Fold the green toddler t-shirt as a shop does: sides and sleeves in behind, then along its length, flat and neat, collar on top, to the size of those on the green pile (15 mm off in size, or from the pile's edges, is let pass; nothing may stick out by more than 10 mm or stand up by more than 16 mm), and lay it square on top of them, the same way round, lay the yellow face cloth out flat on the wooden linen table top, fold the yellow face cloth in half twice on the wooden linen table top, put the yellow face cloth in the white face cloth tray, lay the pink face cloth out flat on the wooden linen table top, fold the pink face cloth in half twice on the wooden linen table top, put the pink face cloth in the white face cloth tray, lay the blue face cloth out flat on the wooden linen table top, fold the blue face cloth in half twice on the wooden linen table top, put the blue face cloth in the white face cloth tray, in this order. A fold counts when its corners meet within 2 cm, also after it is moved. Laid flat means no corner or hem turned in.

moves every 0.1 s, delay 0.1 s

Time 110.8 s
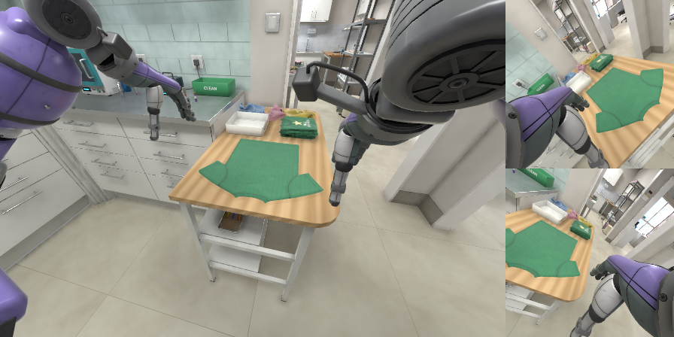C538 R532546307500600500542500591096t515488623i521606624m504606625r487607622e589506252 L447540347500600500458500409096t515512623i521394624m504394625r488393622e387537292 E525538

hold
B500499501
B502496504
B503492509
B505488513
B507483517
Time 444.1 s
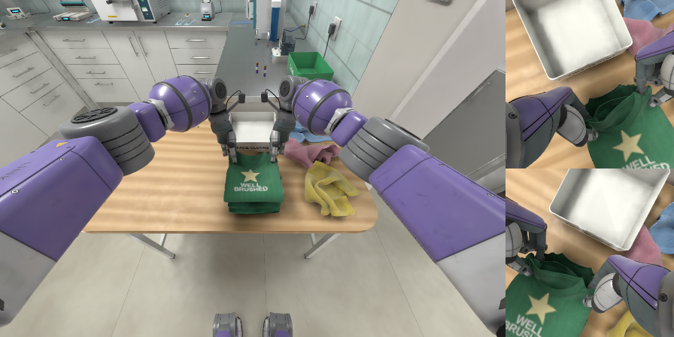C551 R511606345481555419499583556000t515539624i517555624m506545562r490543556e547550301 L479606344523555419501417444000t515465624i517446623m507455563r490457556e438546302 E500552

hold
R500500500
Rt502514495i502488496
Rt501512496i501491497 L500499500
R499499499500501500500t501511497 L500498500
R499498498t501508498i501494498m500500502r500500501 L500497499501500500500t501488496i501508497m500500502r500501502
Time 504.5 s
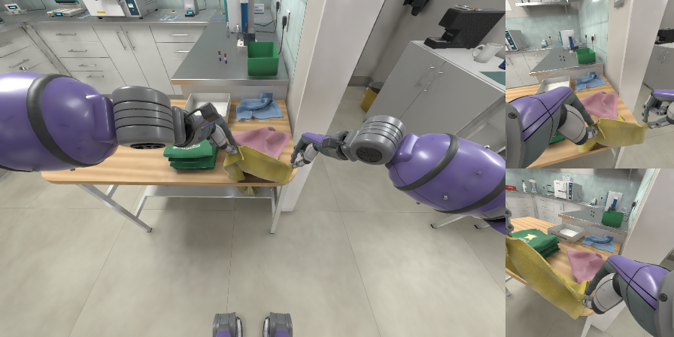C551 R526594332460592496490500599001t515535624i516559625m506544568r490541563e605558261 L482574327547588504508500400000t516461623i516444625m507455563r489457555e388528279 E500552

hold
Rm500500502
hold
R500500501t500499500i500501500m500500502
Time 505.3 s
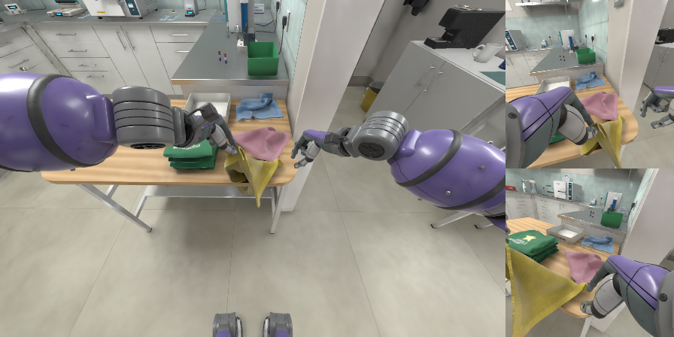C551 R527593334460591496490500599010t515529624i516565626m506543574r490540566e605557261 L482575327547588504508500400000t516461623i516444625m507455563r489457555e388528279 E500552

R500499515500499499500t500501500i500499500 L501498502
R493506520500499498500t500501500 L501495503
R488511524500499497500t500504499i500494499m500500499 L501494503
R488511524501498497500t500501500i500498500m500500501 L501494503
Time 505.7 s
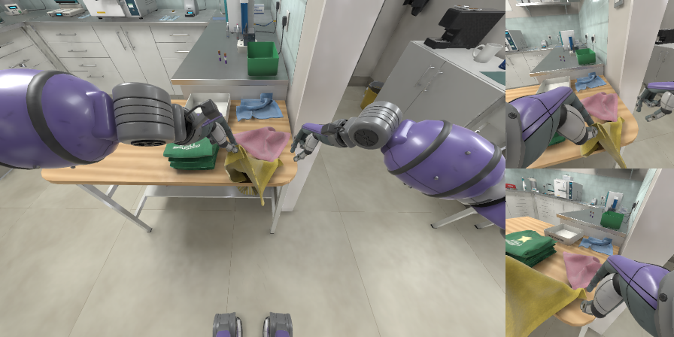C551 R526593341462592495489500599009t515530624i516564626m506544574r490540566e603558265 L482573328547588504508500400000t516461623i516444625m507455563r489457555e389528280 E500552

R488511524501498496500t500503499i500496499m499500500 L501494503
R489510524501499496500t500500501i500501500m500500501 L501493503
R488511524501499497500t500501500i500497499 L501493503
R488511524501499497500t501505499i501494499m500500498r500500498e480502519 L501494503
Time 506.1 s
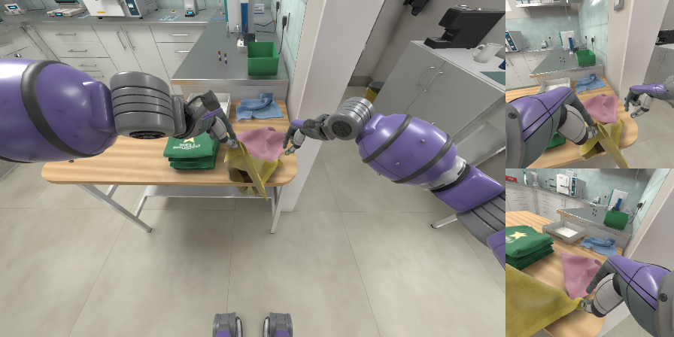C551 R522598351466594495486500599005t515532624i516561625m506543574r490540566e594561273 L482571329547588504508500400000t516461623i516444625m507455563r489457555e389526280 E500552

R488511524501498497500t500501500i500499500m499500500r500500501 L501494503
R488511524501498497500t500505499i500497499m500500499r500500499 L501494503
R488512524501498497500t499499501i499502501m500500501r500500501 L501494503
R489510523501499497500t500503499i500497499m500500499r500500499 L501494503e501493501
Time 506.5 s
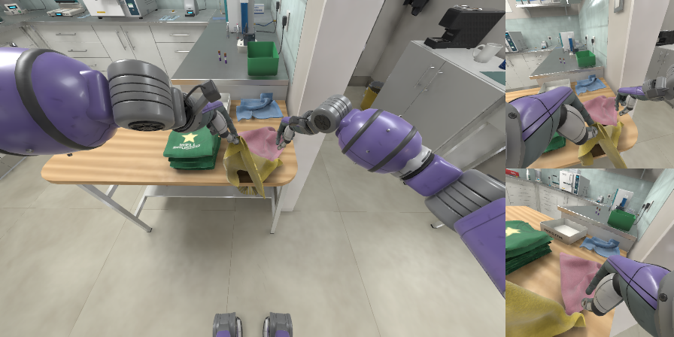C551 R517602360470595495483500599000t515535623i516557624m506543574r490540565e586562281 L483568330547588504508500400000t516461623i516444625m507455563r489457555e390525281 E500552

R493507514t500499500i500501500m500500501r500500501
R498502505t500498501i500503501
R500501500500500499500
hold
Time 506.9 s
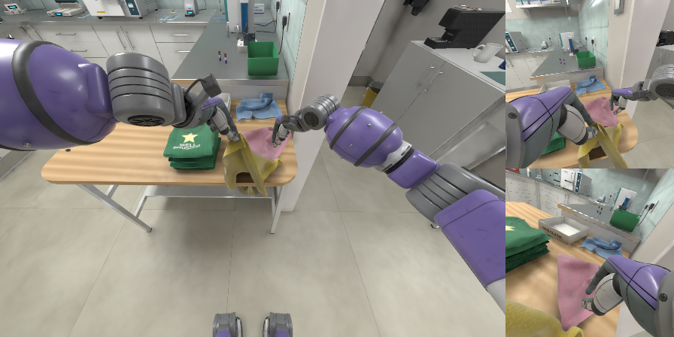C551 R515605366472596495483500598002t515534624i516559625m506543574r490540566e580562285 L483567331547588504508500400000t516461623i516444625m507455563r489457555e390523281 E500552

R500500500
hold
hold
hold
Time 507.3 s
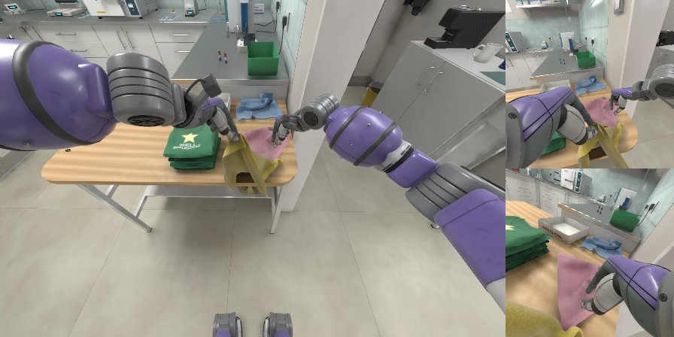C551 R515604366473596495482500598004t515533625i516560626m506544574r490540566e579562285 L483567331547588504508500400000t516461623i516444625m507455563r489457555e390523281 E500552

hold
hold
hold
hold
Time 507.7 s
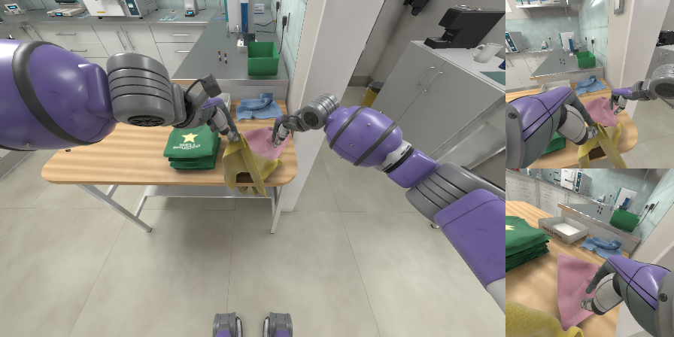C551 R515604366473596495482500598004t515533625i516560626m506544574r490540566e579562285 L483567331547588504508500400000t516461623i516444625m507455563r489457555e390523281 E500552

hold
hold
hold
hold
hold
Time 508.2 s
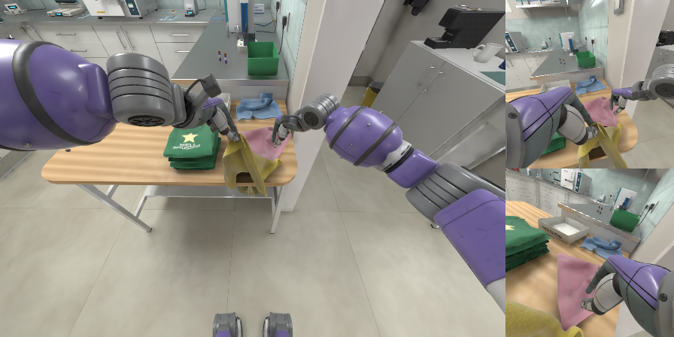C551 R515605366473596495482500598004t515533625i516560626m506544574r490540566e580562285 L483567331547588504508500400000t516461623i516444625m507455563r489457555e390523281 E500552

R499506501
R498513502501500499500t500501500i499500500
R497520502501500498500
R496522502502500497500i500499500
R496524503502501497500
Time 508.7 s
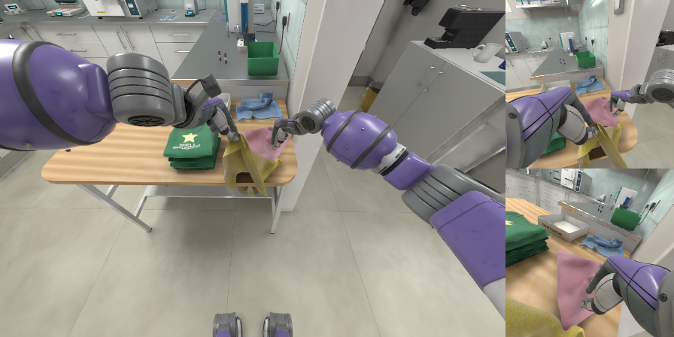C551 R514609366474597496482500598003t515534625i515560626m506544574r490540566e578564285 L483567331547588504508500400000t516461623i516444625m507455563r489457555e390523281 E500552

R496524503502501498500
R496521502501500498500
R497516502501500498500
R498509501
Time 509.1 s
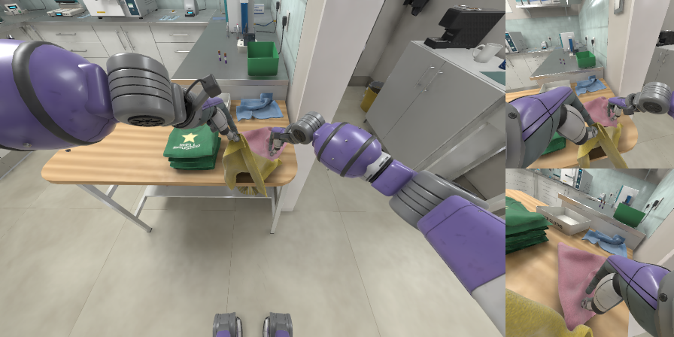C551 R513619367478597498483498599002t515534625i516559626m506544574r490540566e574568285 L483567331547588504508500400000t516461623i516444625m507455563r489457555e390523281 E500552

hold
hold
hold
hold
R500501500
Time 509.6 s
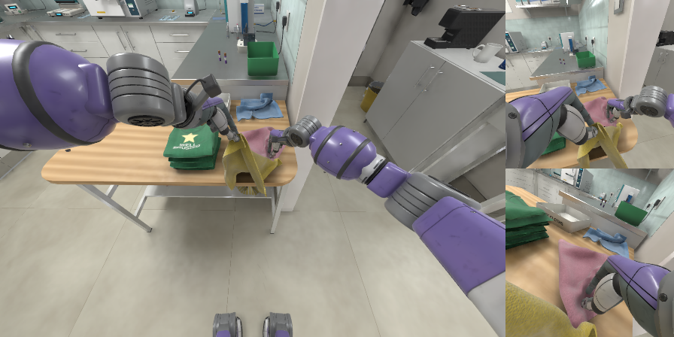C551 R512621368479598498483498599002t515534625i516559626m506544574r490540566e573569285 L483567331547588504508500400000t516461623i516444625m507455563r489457555e390523281 E500552

R500503500
R499505500
R499505500
R499505500
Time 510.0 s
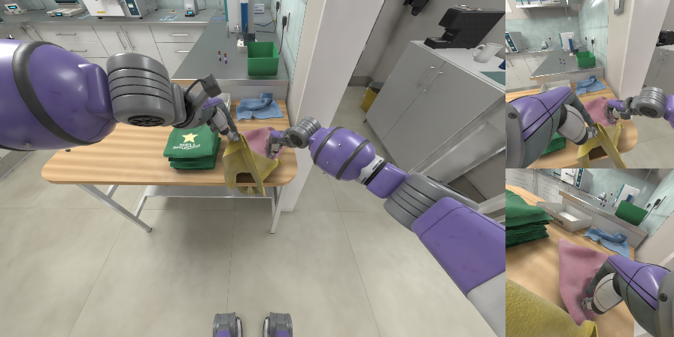C551 R512622368479598498483498599002t515534625i516559626m506544574r490540566e573569285 L483567331547588504508500400000t516461623i516444625m507455563r489457555e390523281 E500552

R499506500
Rt500500499
L500500501
hold
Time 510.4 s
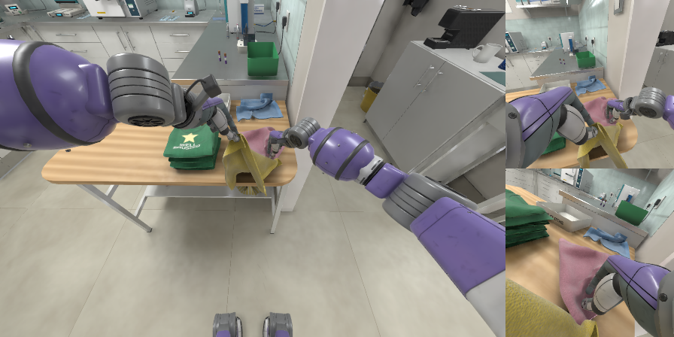C551 R512622368479598499483498599003t515534624i516559626m506544574r490540566e572569285 L483567331547588504508500400000t516461623i516444625m507455563r489457555e390523281 E500552

Rt500501500
Ri499501500
hold
hold
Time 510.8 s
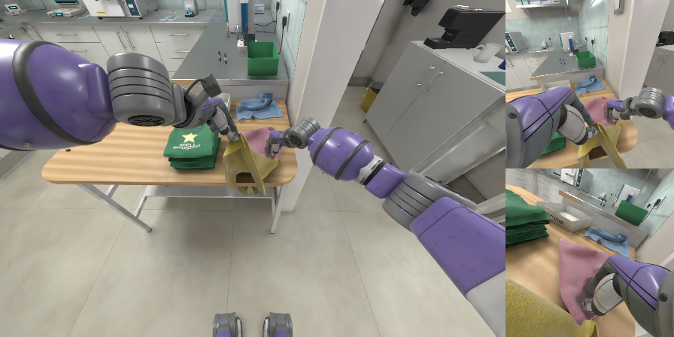C551 R512622368479598499483498599003t515534624i516559625m506544574r490540566e572569285 L483567331547588504508500400000t516461623i516444625m507455563r489457555e390523281 E500552

hold
Ri499502500
L500499501
Rt501502500 L499496500
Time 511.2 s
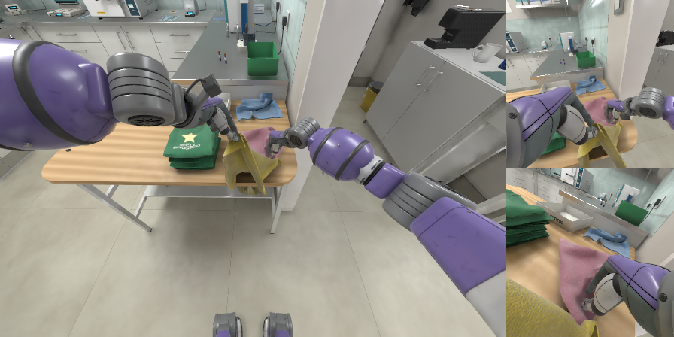C551 R512622368479598499483498599003t515534624i516559625m506544575r490540566e572569285 L483567331547588504508500400000t516461623i516444625m507455563r489457555e390523281 E500552

Rt501501500i500501500 L499494500
Rt501505499i501496499m500500498r500500499 L498494500
Rt501508498i502492498m500500497r500500497 L498495501
Ri501492498m500500497 L499494501
